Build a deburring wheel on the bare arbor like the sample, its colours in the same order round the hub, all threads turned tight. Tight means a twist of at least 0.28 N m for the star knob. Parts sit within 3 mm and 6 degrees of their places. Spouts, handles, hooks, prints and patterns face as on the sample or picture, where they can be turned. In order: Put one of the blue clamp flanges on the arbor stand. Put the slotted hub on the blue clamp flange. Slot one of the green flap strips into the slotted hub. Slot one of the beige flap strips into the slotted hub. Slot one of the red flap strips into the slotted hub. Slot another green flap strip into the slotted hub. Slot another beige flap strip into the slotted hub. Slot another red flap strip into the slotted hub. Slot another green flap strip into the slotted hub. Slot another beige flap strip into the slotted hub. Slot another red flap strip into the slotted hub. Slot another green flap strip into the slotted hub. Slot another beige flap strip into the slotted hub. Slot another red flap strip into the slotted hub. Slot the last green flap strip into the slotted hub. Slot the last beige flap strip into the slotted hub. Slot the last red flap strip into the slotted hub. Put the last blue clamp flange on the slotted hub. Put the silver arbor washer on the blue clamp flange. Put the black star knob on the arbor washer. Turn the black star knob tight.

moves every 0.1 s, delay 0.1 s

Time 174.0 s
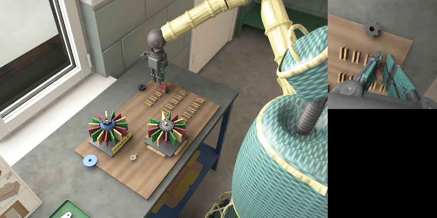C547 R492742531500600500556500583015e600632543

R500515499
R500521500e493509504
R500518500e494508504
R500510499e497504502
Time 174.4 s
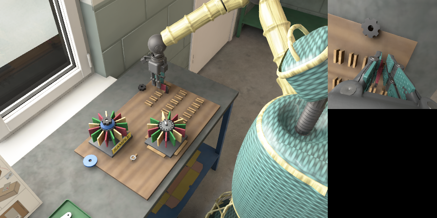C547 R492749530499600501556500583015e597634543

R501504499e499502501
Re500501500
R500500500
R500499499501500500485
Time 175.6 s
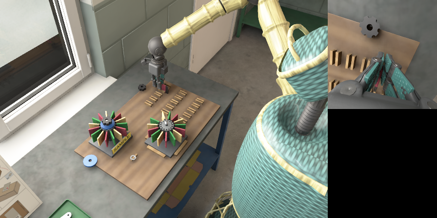C547 R492751530499600501556500583006e596634543

R500469494500501500500e510488496
R499456485500502500500e512482492
R499449469500505500500e508473484
R499449454500507500500e503468477
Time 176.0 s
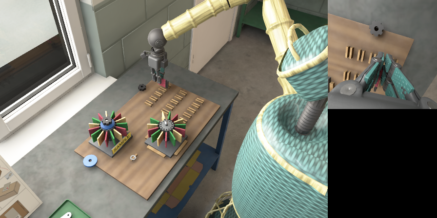C547 R492736526499600501558500581006e600629541

R499457444500508499500e498468474
R499468440500509499500e493471473
R499482440499509500500e487475473
R499493439499509500500e483478473
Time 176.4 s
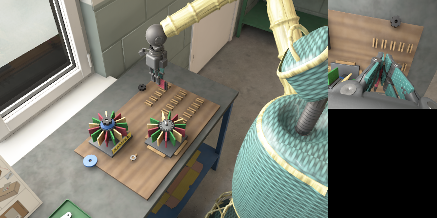C547 R492720502499600502568499573006e600616531

R499499439499509500500e479480472
R499501440499510500500e479481471
R499500443499509500500e479483471
R499500448499508500500e481486472
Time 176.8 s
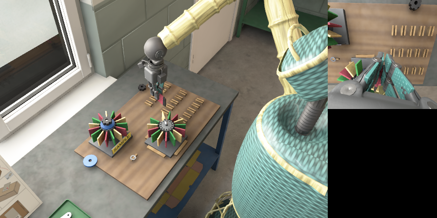C547 R492719477499600502577500563006e592606518

R500500464499505500500e487491480
R500501480499503500500e493496490
R500503493
R500504498
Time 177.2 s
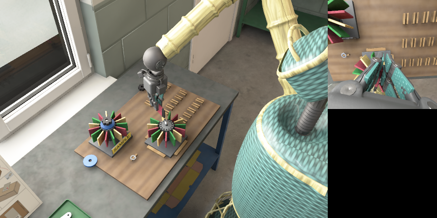C547 R492719463499600501582500558006e586601509

hold
R500501500
hold
hold
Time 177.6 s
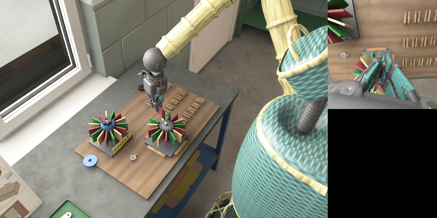C547 R492720463499600501582500558006e586601509

hold
R499502500
R498504501500499500500
R497505502
R498505502500499501500
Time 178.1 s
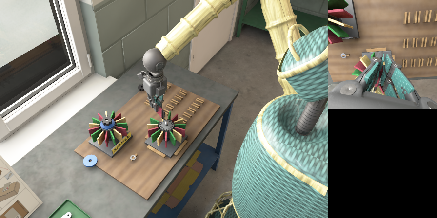C547 R491721463499600501581500558006e585602509

R499505501
R500505500
R500506500
R500506500
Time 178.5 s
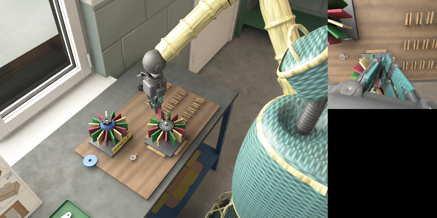C547 R491723464498600501581501559006e584603509

R500505499
R500503499
hold
hold
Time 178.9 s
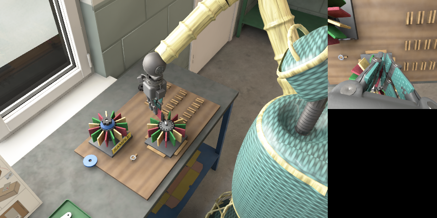C547 R491725464498600501581501559006e583603509

R499505500500499500500
R499511499e493505502
R499517499500499500500e490507502
R499520499500498500500e488507501
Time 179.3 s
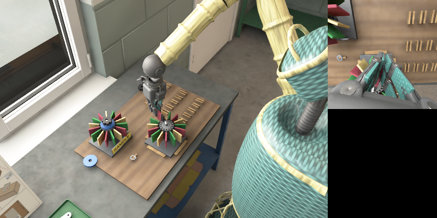C547 R490729464498600501580501560006e581604509

R499518499e488506500
R499514499501499500500e491505500
R499508499e495503500
R500504499500499500510e498501500
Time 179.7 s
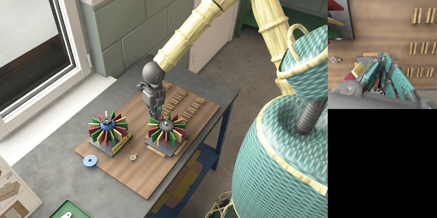C547 R490736464499600501579500561006e577607509

R500501500500500500505
R500500500500500500500
hold
hold
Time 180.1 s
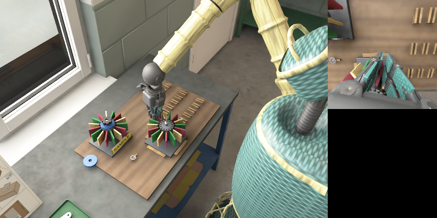C547 R490736464499600501579500562011e576607509

hold
hold
hold
R500496500
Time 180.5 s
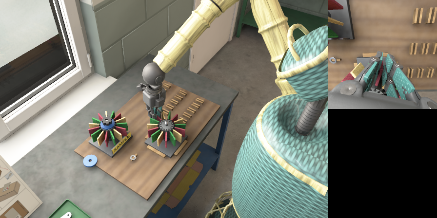C547 R490736464499600501579500562011e576607509

R500490500
R500477499
R497466498500501500500e516492500
R488464493500504500500e508492494
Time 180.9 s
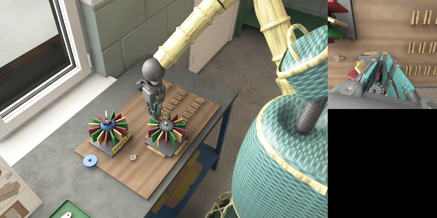C547 R490729463498600501579500562011e579605509

R478469485500508500514e494492484
R464481475500512500500e475494473
R454491469500515500534e461499465
R450499467500517500500e455503461
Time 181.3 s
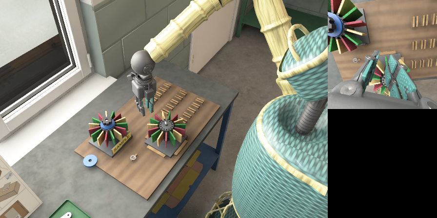C547 R478718456498600501586501550029e576602503

R450500467500517500533e456506461
R450500466499517500500e457508460
R449500466499517501515e459511460
R448501466500517501500e460514459
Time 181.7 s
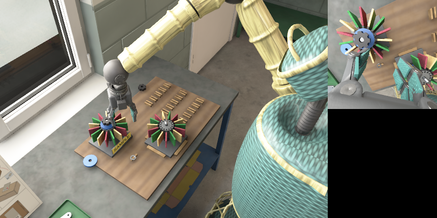C547 R457718441500600501596500527073e558604486

R449501466500517501500e462516459
R450505466500517501500e461520459
R451511468500517501500e462525460
R458525473500514501500e464529466
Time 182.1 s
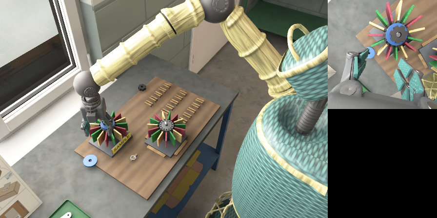C547 R436719426500600501600500502074e541611468

R469537480500511501500e469530474
R482543489500506501500e476527488
R493545496e482527507
R499544500500501501500e486525513
